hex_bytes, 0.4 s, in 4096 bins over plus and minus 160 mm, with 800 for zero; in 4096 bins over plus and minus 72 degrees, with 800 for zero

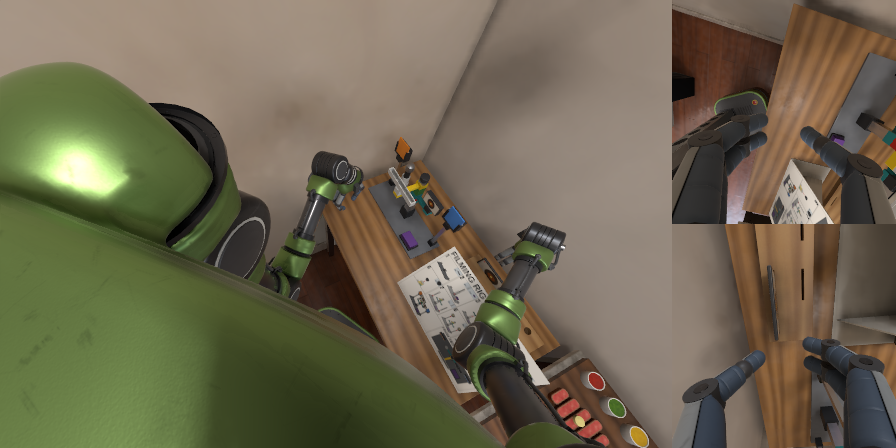R 596 817 269, -1 100 -1, -91 -1 -42, 41, tips 0 -29 145, 12 28 146, -12 29 146. L 39 735 443, -2 100 -3, 82 3 57, 35, tips 0 27 145, 12 -26 146, -12 -26 147. Base. Camera 1029, 0 90 43, 100 0 0

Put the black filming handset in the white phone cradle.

A38790B198297F480FAC38008008008008008008008008007FC8017FF800800800B83800800800800800800800800800800800800
